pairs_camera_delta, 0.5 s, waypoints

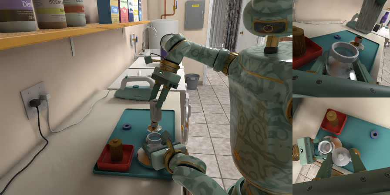R 34 17 705, -36 92 17, -45 -33 83, 42. L 27 167 687, -41 -13 90, 90 -19 38, 60. Base. Camera 470, -3 -92 -38

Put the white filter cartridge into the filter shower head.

R: position x=-6 y=+42 z=-68 rotation rx=-1.1 ry=-9.0 rz=-3.1 grip=-3 | L: position x=+0 y=+1 z=+1 rotation rx=-0.3 ry=+0.2 rz=-0.2 grip=-6 | base forward=+0 left=+0 turn_left=+0.0
